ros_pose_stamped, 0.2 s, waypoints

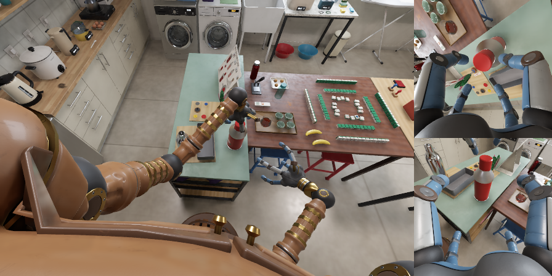R 545 -223 276, 61 64 -46, 38 -75 -55, 192, tips 0 -106 179, 106 0 179, 0 106 179, -106 0 179. L 728 9 337, 31 -11 -94, -87 -44 -24, 97, tips 0 60 179, 56 0 179, 0 -56 179, -56 0 179. Base. Head 16 59. Camera 100 18 1141, 49 14 -86, 28 -96 0
right_pose: {position: {x: 0.5451, y: -0.2231, z: 0.2763}, orientation: {x: -0.852, y: -0.063, z: -0.385, w: 0.348}}
right_gripper: {position: 0.1918}
right_thumb: {thumb_x: 0.0000, thumb_y: -0.1057, thumb_z: 0.1789}
right_index: {index_x: 0.1058, index_y: 0.0000, index_z: 0.1787}
right_middle: {middle_x: 0.0000, middle_y: 0.1057, middle_z: 0.1787}
right_ring: {ring_x: -0.1058, ring_y: 0.0000, ring_z: 0.1786}
left_pose: {position: {x: 0.7284, y: 0.0086, z: 0.3366}, orientation: {x: -0.831, y: 0.530, z: -0.164, w: 0.037}}
left_gripper: {position: 0.0973}
left_thumb: {thumb_x: 0.0000, thumb_y: 0.0605, thumb_z: 0.1792}
left_index: {index_x: 0.0564, index_y: 0.0000, index_z: 0.1792}
left_middle: {middle_x: 0.0000, middle_y: -0.0564, middle_z: 0.1792}
left_ring: {ring_x: -0.0564, ring_y: 0.0000, ring_z: 0.1792}
base: {forward: 0.0000, left: 0.0000, turn_left: 0.000}
head: {pan: 0.287, tilt: 1.036}

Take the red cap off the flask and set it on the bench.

right_pose: {position: {x: 0.5673, y: -0.1858, z: 0.2759}, orientation: {x: -0.814, y: -0.028, z: -0.429, w: 0.391}}
right_gripper: {position: 0.1920}
right_thumb: {thumb_x: 0.0000, thumb_y: -0.1056, thumb_z: 0.1789}
right_index: {index_x: 0.1060, index_y: 0.0000, index_z: 0.1786}
right_middle: {middle_x: 0.0000, middle_y: 0.1061, middle_z: 0.1786}
right_ring: {ring_x: -0.1061, ring_y: 0.0000, ring_z: 0.1786}
left_pose: {position: {x: 0.7282, y: 0.0082, z: 0.3367}, orientation: {x: -0.832, y: 0.528, z: -0.165, w: 0.038}}
left_gripper: {position: 0.0877}
left_thumb: {thumb_x: 0.0000, thumb_y: 0.0575, thumb_z: 0.1787}
left_index: {index_x: 0.0510, index_y: 0.0000, index_z: 0.1781}
left_middle: {middle_x: 0.0000, middle_y: -0.0510, middle_z: 0.1782}
left_ring: {ring_x: -0.0510, ring_y: 0.0000, ring_z: 0.1781}
base: {forward: -0.0001, left: 0.0001, turn_left: 0.000}
